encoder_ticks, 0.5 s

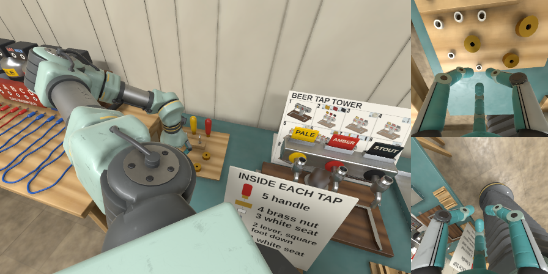R joints 116 54 -92 118 -110 123 31, 395 -258 371, 0 0 -100, -99 14 0, 24, tips 0 -20 147, 17 10 147, -17 10 146. L joints 76 114 -112 116 -119 66 -27, 149 576 73, 0 -1 -100, 98 -22 0, 27, tips 0 22 146, 18 -10 146, -19 -11 146. Torso joints 385. Base. Head 67 44. Camera 56 77 663, 28 66 -70, 92 -40 0
3366,2665,999,3392,791,3452,2400,24,0,-20,147,17,10,147,-17,10,146,2914,3347,775,3365,699,2799,1741,27,0,22,146,18,-10,146,-19,-11,146,385,0,0,2048,2806,2550

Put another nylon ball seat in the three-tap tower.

3365,2665,999,3392,791,3451,2400,23,0,-20,147,16,10,146,-17,10,146,2940,3318,689,3338,686,2733,1781,26,0,20,146,17,-9,146,-18,-10,146,385,0,0,2048,2804,2550
